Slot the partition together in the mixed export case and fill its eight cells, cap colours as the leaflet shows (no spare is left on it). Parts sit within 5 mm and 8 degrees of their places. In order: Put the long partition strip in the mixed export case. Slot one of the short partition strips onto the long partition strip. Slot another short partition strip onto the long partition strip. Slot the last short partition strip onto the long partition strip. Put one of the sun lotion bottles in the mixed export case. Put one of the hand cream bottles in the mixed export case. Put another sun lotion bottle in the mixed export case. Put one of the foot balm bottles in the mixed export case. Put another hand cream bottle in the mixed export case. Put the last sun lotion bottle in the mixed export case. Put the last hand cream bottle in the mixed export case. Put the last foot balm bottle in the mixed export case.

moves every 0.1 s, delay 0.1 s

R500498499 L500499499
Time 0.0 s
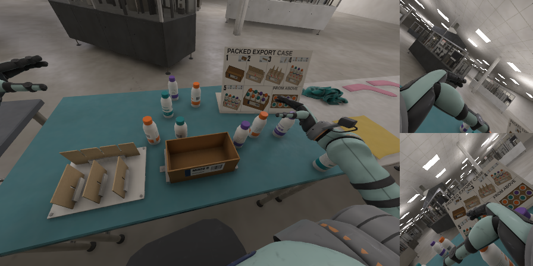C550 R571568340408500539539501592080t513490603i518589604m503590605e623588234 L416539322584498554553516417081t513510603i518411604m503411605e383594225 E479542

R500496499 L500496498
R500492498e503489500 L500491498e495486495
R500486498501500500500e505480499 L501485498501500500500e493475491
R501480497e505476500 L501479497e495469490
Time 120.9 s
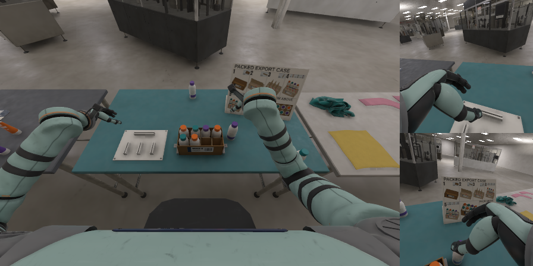C554 R544593353464582545578501562043t512511605i520567606m505568606e585607282 L414602346543582538566500425044t513489605i520433605m505432605e377591248 E500553

R552499496500508500500e531498482
R551499488500506500500e531498476
R550499481501505500500e531499471
R547499475501504499500e530500466
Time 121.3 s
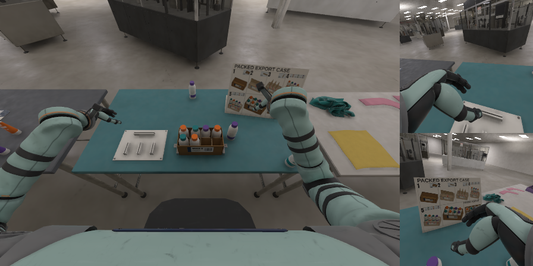C554 R567593351468581548584501554043t512511605i520567606m505568606e599607272 L414602346543582538566500425044t513489605i520433605m505432605e377591248 E500553

R545499472500503499500e528499462
R544499470
R543500470500501500500
R543500470500501500500e526490452
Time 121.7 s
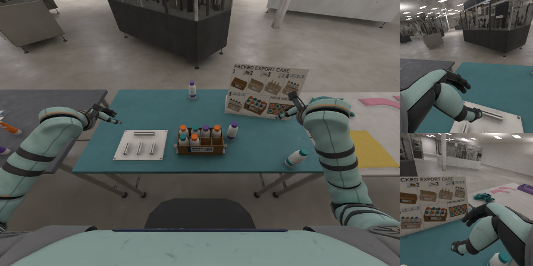C554 R587593339470581550586500551043t512511605i520567606m505568606e610605253 L414602346543582538566500425044t513489605i520433605m505432605e377591249 E500553

R543499469e521489451
R543499469500501500500
R542501470
R541508471
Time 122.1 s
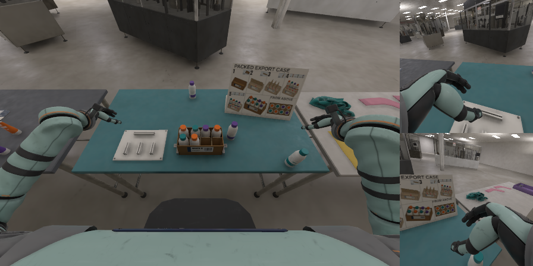C554 R605593326470581551586501550043t512511605i520567606m505568606e616602232 L414602346543582538566500425044t513489605i520433605m505432605e377591249 E500553

R539516473
R531528478
R522539484499501499500
R511544492
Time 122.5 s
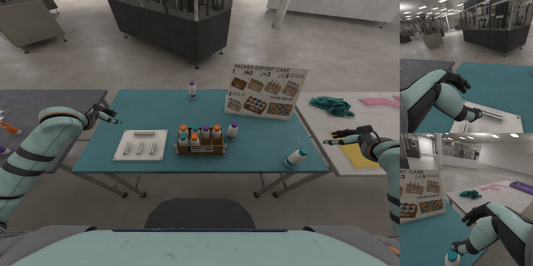C554 R621603315470581550586501550043t512511605i520567606m505568606e608606216 L414602346543582538566500425044t513489605i520433605m505432605e377591249 E500553

R504542497e470518490
R500531499e477514495
R499519500e487507497
R500509500
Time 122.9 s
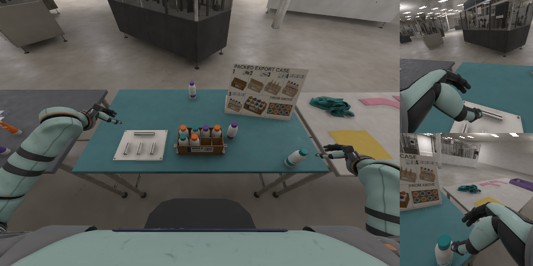C554 R623619314471582550587500550043t512511605i520567606m505568606e599612213 L414602346543582538566500425044t513489605i520433605m505432605e377591249 E500553

hold
hold
hold
hold
hold
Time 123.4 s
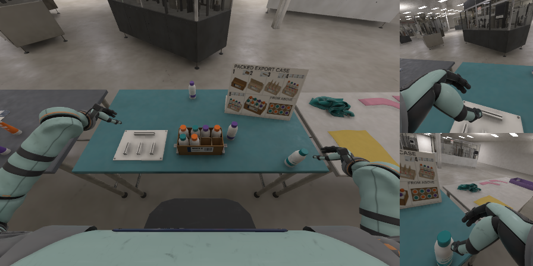C554 R623621314471582550587500550043t512511605i520567606m505568606e598612213 L414602346543582538566500425044t513489605i520433605m505432605e377591249 E500553

R499498501
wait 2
R500499500
hold
R499500500
R495506504
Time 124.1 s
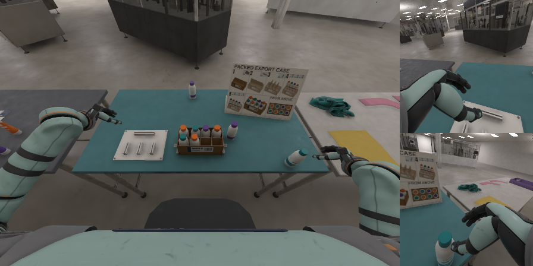C554 R622621314471582550587500550043t512511605i520567606m505568606e598612213 L414602346543582538566500425044t513489605i520433605m505432605e377591249 E500553

R491512509
R489517512
R490519513t501504500i500497500m500497500
R493517511t501506500i500494500m500494500
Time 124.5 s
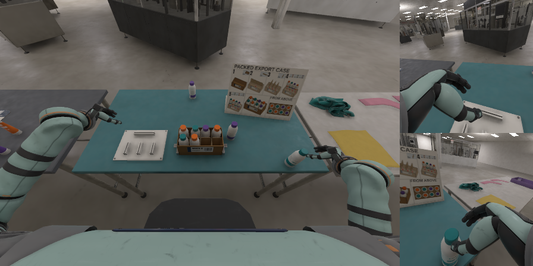C554 R619627318471582550587500550043t512511605i520567606m505568606e594616217 L414602346543582538566500425044t513489605i520433605m505432605e377591249 E500553

R495513508
R497507504t500505500i500493500m500494500
Rt500505500i500493500m500494500
Ri500493500m500494500
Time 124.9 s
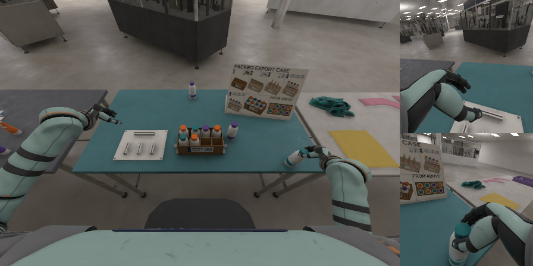C554 R617632321471582550587500550030t513517605i520560606m505561606e592618218 L414603346543582538566500425044t513489605i520433605m505432605e377591249 E500553

Rt500505500i500493500m500494500
Rt500504499i500497499m500498499
Rt500510498i500495498m500497498
Rt501515496i499494497m500495497
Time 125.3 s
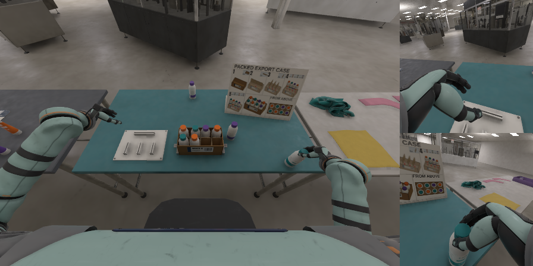C554 R617632321471582550587500550026t513518605i520556606m505558606e591618218 L414603346543582538566500425044t513489605i520433605m505432605e377591249 E500553

Rt501515496
R500497499501500500500t501515496i499492498m500493498
R497489500
R492481501500497500500m500492498
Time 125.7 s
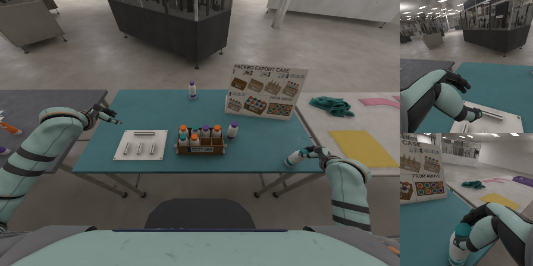C554 R616632321471581550587500550024t512520604i520556605m505558605e591618218 L414603346543582538566500425044t513489605i520433605m505432605e377591249 E500553

R477478504500492499500t502514497
R462479507500487500500
R454480509500483500500
R451481510500482500500
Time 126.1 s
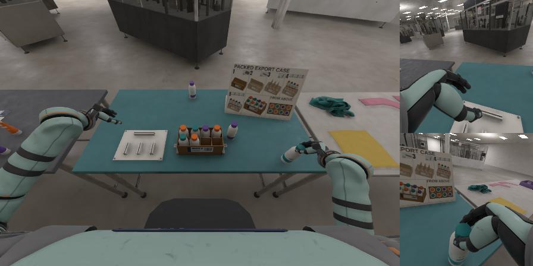C554 R604623324465582546579500561024t513519604i520555606m505558605e594617222 L414602346543582538566500425044t513489605i520433605m505432605e377591249 E500553

R450482510500482500500
R450482510500481500500
R450482510500482501500
R449482509500484501500
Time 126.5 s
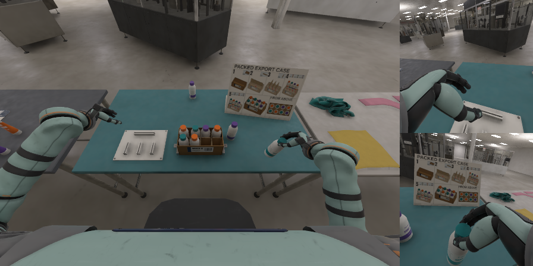C554 R582616328455582535560499580024t513519605i520555606m505558605e597617231 L414603346543582538566500425044t513489605i520433605m505432605e377591249 E500553

R449482509500486501500
R449482509500488501500
R449481510500491500500
R449481509500493500500e480504542
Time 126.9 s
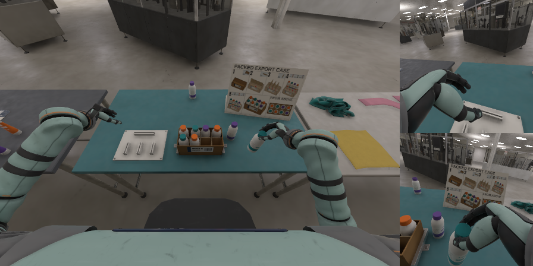C554 R559609332449582525543499590024t513519605i520555606m505558605e595618247 L414603346543582538567500425044t513489605i520433605m505432605e377591249 E500553

R449481509500495501500
R449481509500497501500
R450481508500498501500
R450482507501498500500
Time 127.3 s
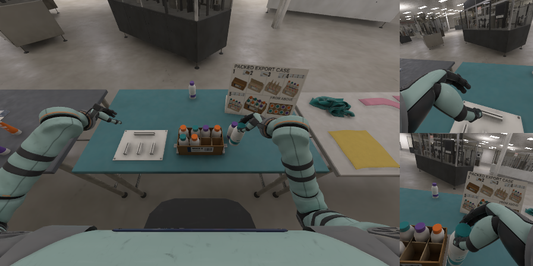C554 R537602336447582522538500593024t513519605i520555606m505558605e582618264 L414603346543582538567500425044t513489605i520433605m505432605e377591249 E500553

R450483507501498500500t503515496
R451487507e474489532
R461503506500499501500e493491520
R473520504e502498504
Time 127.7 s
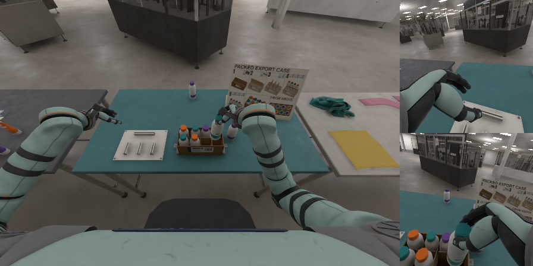C554 R515597340447582521536499593024t514519604i520555606m505557605e571615277 L414603346543582538567500425044t513489605i520433605m505432605e378591249 E500553

R488523502e505503494
R498517500e503505489
R502508498e500504491
R502502498e500502496
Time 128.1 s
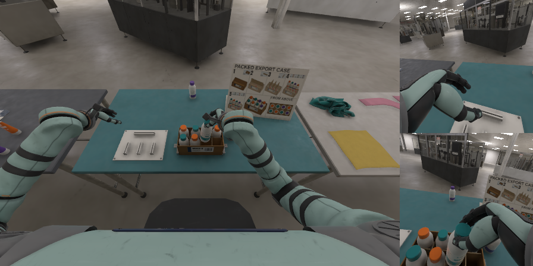C554 R509606341446582521536499593024t514519604i520555606m505557605e571616274 L414602346543582538566500425044t513489605i520433605m505432605e377591248 E500553

hold
hold
hold
Rt500515497
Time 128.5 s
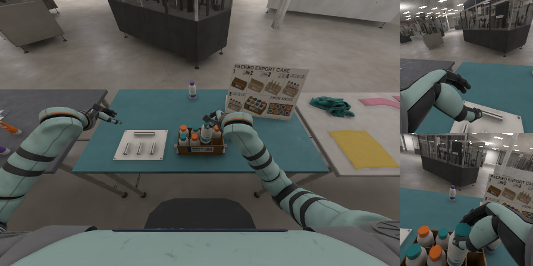C554 R510606341446582521535499594024t514519604i520555606m505557605e572617273 L414603346543582538566500425044t513489605i520433605m505432605e378591249 E500553

R502498498
R503498497
hold
hold
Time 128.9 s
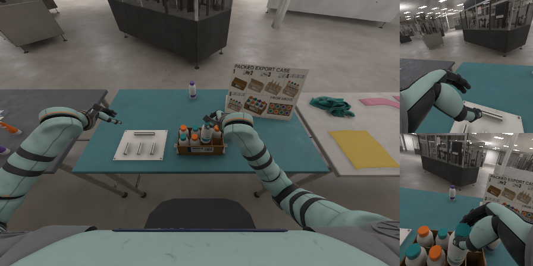C554 R510606341446582521535499594024t513519605i520555606m505557605e572617273 L414602346543582538566500425044t513489605i520433605m505432605e377591249 E500553

hold
R501499499500500499500
R500501500499500498500
R499502500498500498500
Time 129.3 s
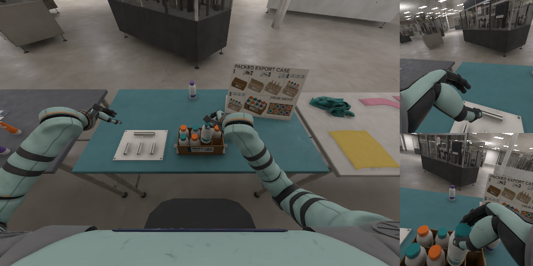C554 R510606341447582521535499593024t513519605i520555606m505557605e571617273 L414603346543582538566500425044t513489605i520433605m505432605e377591249 E500553

R500503499
R501504499499500499500
R501504499
R501503499
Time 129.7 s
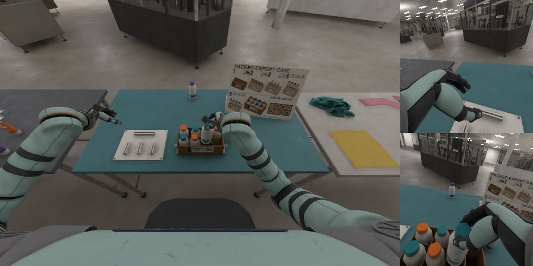C554 R510609341449584519535501593024t513519605i520555606m505557605e571617273 L414603346543582538566500425044t513489605i520433605m505432605e378591249 E500553

R502504499
R502504499
R501503498
R501503498
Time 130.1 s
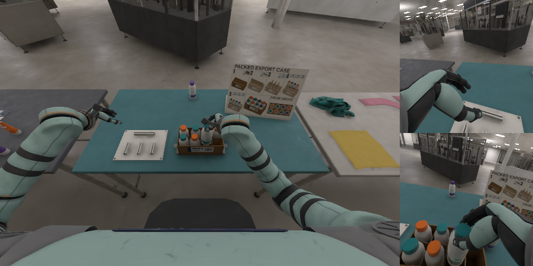C554 R510611341449584519535501593024t513519605i520555606m505557606e572617272 L414602346543582538566500425044t513489605i520433605m505432605e377591249 E500553

R501502499
hold
hold
R501505499
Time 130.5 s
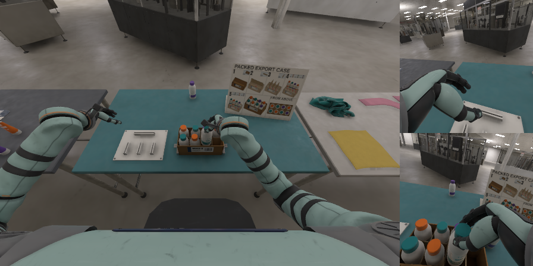C554 R509613341449584519535501594024t513519605i520555606m505557606e572617272 L414603346543582538566500425044t513489605i520433605m505432605e377591249 E500553

R501513499
R502519498
R502524498
R501525499e513501493
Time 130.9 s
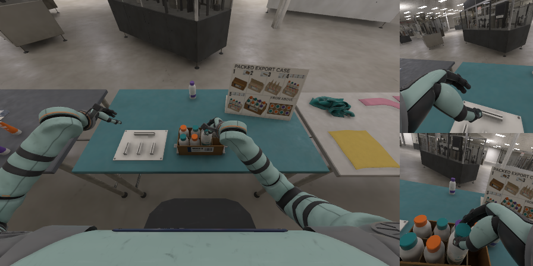C554 R509620341449584519535501593024t513519605i520555606m505557606e575618268 L414603346543582538566500425044t513489605i520433605m505432605e378591249 E500553

R501524499500500501500
R501518499t502515496i498492498
R501511498t502511497i499494498m500495498
R501505498t501504499i500498499m500498499
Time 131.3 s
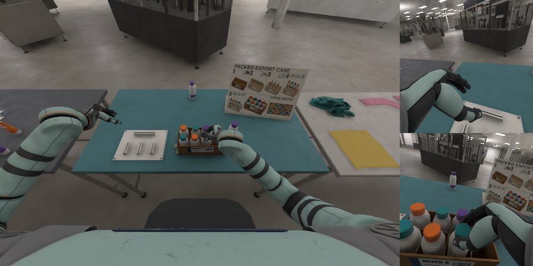C554 R509630341448584519535501594024t513519605i520555606m505557606e578619266 L414602346543582538566500425044t513489605i520433605m505432605e377591249 E500553

R501501499t500499500i501500500m500501500
Ri500502500m500502500
Rt500499500i500502500m500502500
Rt500498500i500503500m500503500
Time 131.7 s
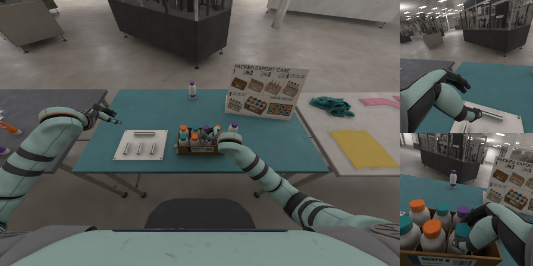C554 R509631341448584519535501594028t513517605i521557606m505559606e579619266 L414602346543582538566500425044t513489605i520433605m505432605e377591249 E500553

Rt500495500i500507500m500505500
Rt500495500i500508500m500505500
Rt499497500i499506500
hold
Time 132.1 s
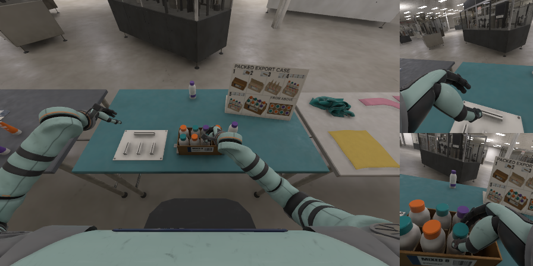C554 R509631341448584519535501594038t513513605i521564606m505564606e579619266 L414602346543582538566500425044t513489605i520433605m505432605e377591249 E500553

Rt500501500
hold
hold
R502489499
R506479500501501500500t500498500i500502500m500502500
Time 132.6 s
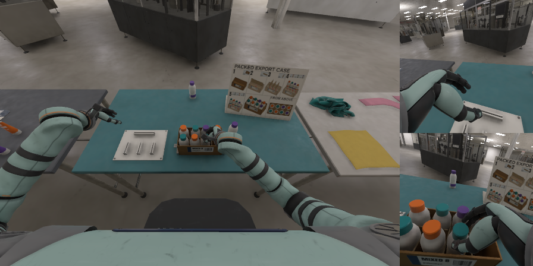C554 R510629341448584519535501593039t513514605i520565606m505565606e578619266 L414602346543582538566500425044t513489605i520433605m505432605e377591249 E500553

R519477505501504500500t500497500m500503500
R533480510500507500500e512495502
R543487514500509501500e519494500
R549492516501511501500e521495496
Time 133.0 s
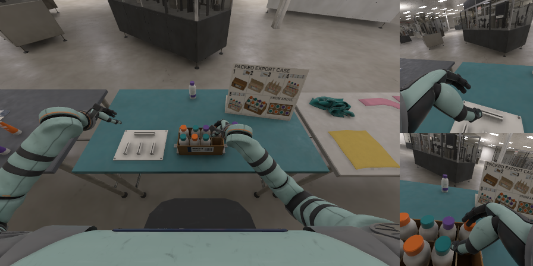C554 R522621346450583524544501590043t513511605i520567606m505568606e583617267 L414603346543582538566500425044t513489605i520433605m505432605e378591249 E500553

R551496516501511500500e520495495
R550496516501511500500e519494496
R547496516501511500500e517494497
R542497514501510500500e514494498
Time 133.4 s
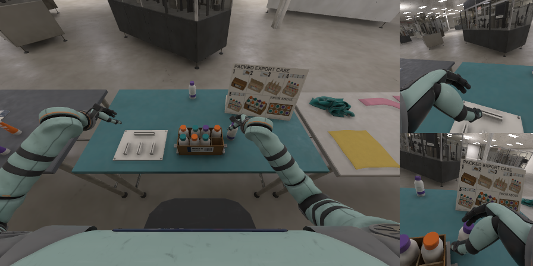C554 R544620354454582533558500581044t513511605i520567606m505568606e591614265 L414602346543582538566500425044t513489605i520433605m505432605e377591249 E500553

R530497509501507500500
R519497505501505500500
R509498502
R503499500
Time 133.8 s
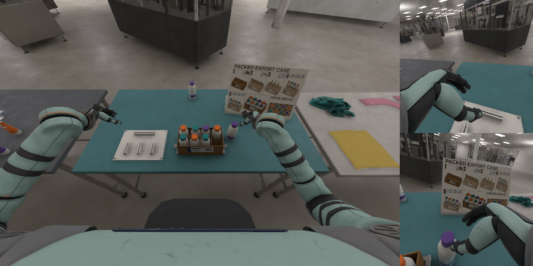C554 R553620357456582537564500577044t513511605i520567606m505568606e594613264 L414602346543582538566500425044t513489605i520433605m505432605e377591249 E500553

hold
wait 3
R500498499
R499498499
hold
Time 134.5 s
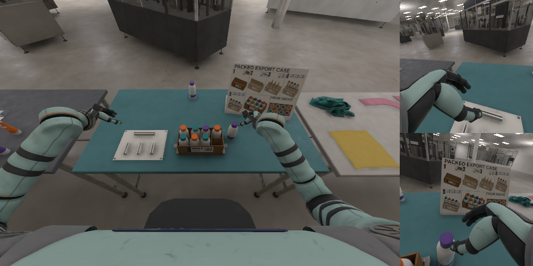C554 R553620357456582537564500577044t513511605i520567606m505568606e594613264 L414602346543582538566500425044t513489605i520433605m505432605e377591249 E500553

hold
hold
R497507502
R492515505
R490519506
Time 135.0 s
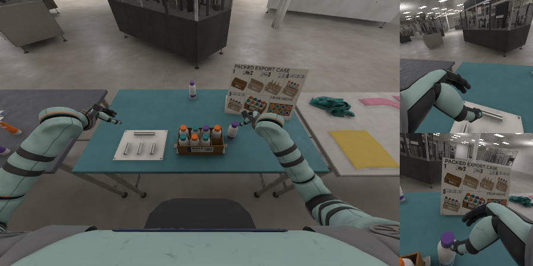C554 R551622358456582537564500577044t513511605i520567606m505568606e592614265 L414602346543582538566500425044t513489605i520433605m505432605e377591249 E500553

R489520507499500499500t500504500i500497500m500497500
R490518506t500506500i500495500m500494500
R493513504i500495500
R497506502t500505500i500494500m500494500e499500502
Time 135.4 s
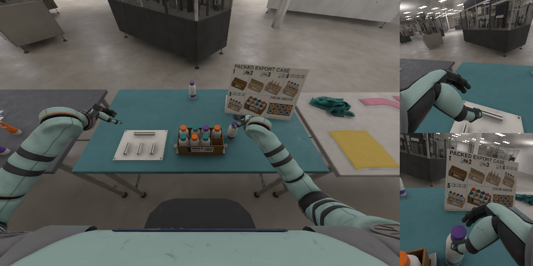C554 R547631361457583536564500577037t513514605i520564606m505564606e589615266 L414603346543582538566500425044t513489605i520433605m505432605e377591249 E500553

Rt500505500i500494500m500494500e501499502
Rt500505500i500494500m500494500
Rt500505500i500494500m500494500
Rt500500499m500499500
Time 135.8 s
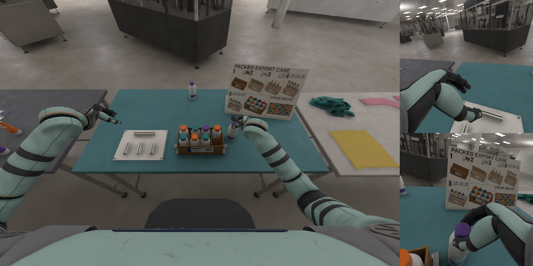C554 R546632362457583536564500577027t513518605i520558606m505559606e589615267 L414602346543582538566500425044t513489605i520433605m505432605e377591249 E500553

Rt500507498i500497499m500497498
Rt501513497i499496498m500495497
Rt501517496i499494498m500493497
hold
